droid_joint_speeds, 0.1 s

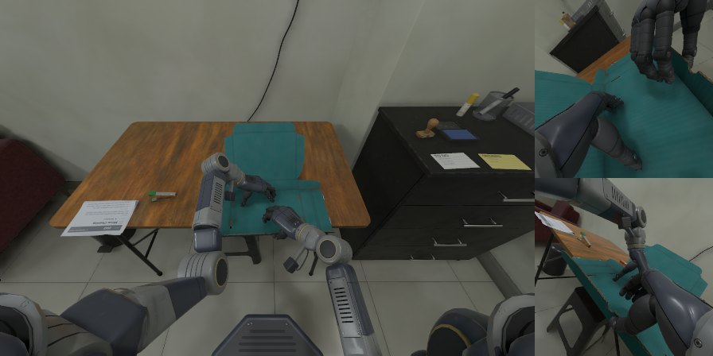R joints 22 -13 -29 110 41 -49 -44, 422 -10 48, 29 40 -87, 72 51 47, 42, tips 17 14 125, 21 70 125, 4 71 125, -13 71 121, -28 73 109. L joints -19 40 23 61 24 -90 -76, 545 37 14, -2 -4 -100, -22 98 -3, 96, tips 13 13 122, 21 -105 124, 2 -110 124, -13 -107 121, -28 -105 102. Torso joints 528. Base. Head 0 48. Camera 107 -1 638, 67 0 -74, 0 -100 0

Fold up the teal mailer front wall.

[-0.02, 0.34, -0.10, -0.24, -0.12, -0.01, 0.32, 0.75, -0.001, 0.019, -0.004, 0.000, 0.000, 0.000, 0.000, 0.000, 0.000, 0.000, 0.000, 0.000, 0.000, 0.000, 0.000, 0.00, 0.01, 0.00, -0.02, 0.00, 0.01, 0.00, 0.06, 0.000, 0.000, 0.000, 0.000, 0.000, 0.000, 0.000, 0.000, 0.000, 0.000, 0.000, 0.000, 0.000, 0.000, 0.000, 0.000, 0.000, 0.000, 0.00, 0.00, 0.00]
